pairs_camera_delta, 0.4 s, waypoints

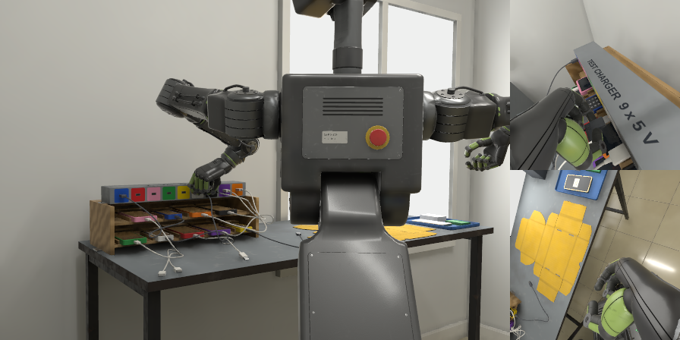R 639 -26 1498, -91 41 3, 35 74 57, 8, tips 17 30 107, 18 64 108, 6 44 74, -10 40 66, -21 39 59. L -169 84 1552, -24 92 31, 85 5 52, 3, tips 19 -33 106, 18 -58 108, 6 -45 63, -11 -43 56, -22 -42 51. Base. Camera 303, 1 -100 -5

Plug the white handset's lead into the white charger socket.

R: position x=+0 y=+0 z=+0 grip=+1 thumb thumb_x=+0 thumb_y=+0 thumb_z=+0 index index_x=+0 index_y=+0 index_z=+0 middle middle_x=+0 middle_y=+0 middle_z=+0 ring ring_x=+0 ring_y=+0 ring_z=+0 little little_x=+0 little_y=+0 little_z=+0 | L: position x=-4 y=+0 z=+4 rotation rx=-0.6 ry=+0.0 rz=+0.3 grip=-3 thumb thumb_x=+0 thumb_y=-11 thumb_z=-5 index index_x=+3 index_y=+13 index_z=-8 middle middle_x=+0 middle_y=+0 middle_z=+0 ring ring_x=+0 ring_y=-1 ring_z=-1 little little_x=+0 little_y=+0 little_z=+0
